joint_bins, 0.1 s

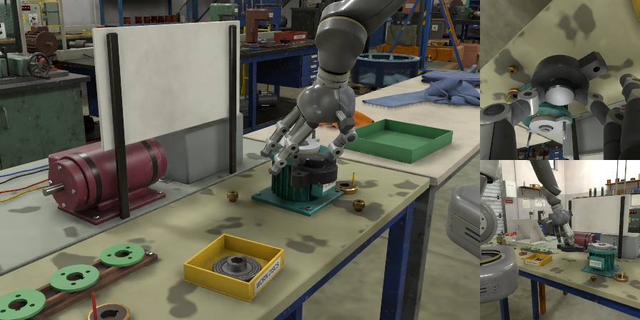R joints -7 10 36 127 -45 42 -29, 451 259 173, 33 -2 -94, 6 100 0, 41, tips 0 -34 175, 30 99 175, 0 31 178, -30 100 174. Torso joints 720. Camera -474 720 495, 91 -29 -31, -30 -95 1

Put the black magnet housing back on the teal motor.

133 125 127 119 134 137 111 44 128 128 128 128 128 128 128 128 128 128 128 128 128
